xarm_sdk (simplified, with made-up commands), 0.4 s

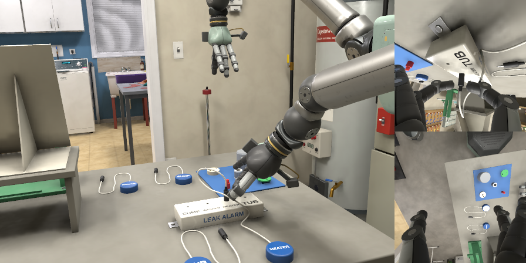R 520 -396 314, 0 0 -100, 0 100 0, 126, tips 0 -76 145, 23 103 129, 0 74 147, -23 103 129. L 619 18 58, 56 -36 -75, 50 86 -5, 20, tips 0 20 129, 23 -101 130, 0 -18 130, -23 -103 129. Base. Camera 856 758 391, -20 -95 -23, -97 22 -4
right.set_servo_cartesian([520.4, -396.2, 314.4, 179.9, -0.2, 180.0])
right.set_gripper_position(850)
right.move_thumb(0.0, -75.5, 145.0)
right.move_index(23.0, 102.8, 128.9)
right.move_middle(0.0, 73.6, 146.7)
right.move_ring(-23.0, 102.7, 128.9)
left.set_servo_cartesian([619.3, 18.1, 58.3, -176.4, 41.6, 152.2])
left.set_gripper_position(136)
left.move_thumb(0.0, 19.9, 129.0)
left.move_index(23.0, -101.3, 130.4)
left.move_middle(0.0, -18.0, 130.3)
left.move_ring(-23.0, -102.6, 128.8)
base.move(0.0, 0.0, 0.0)

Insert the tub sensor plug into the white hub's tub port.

right.set_servo_cartesian([519.8, -395.7, 314.6, 179.9, -0.1, 180.0])
right.move_thumb(0.0, -75.3, 145.1)
right.move_index(23.0, 102.3, 128.7)
right.move_ring(-23.0, 102.3, 128.7)
left.set_servo_cartesian([591.0, 25.3, 82.9, -150.6, 31.3, 183.9])
left.set_gripper_position(151)
left.move_thumb(0.0, 21.3, 128.9)
left.move_index(23.0, -102.7, 129.5)
left.move_middle(0.0, -18.8, 130.3)
left.move_ring(-23.0, -102.1, 129.3)
base.move(-0.1, 0.0, 0.0)
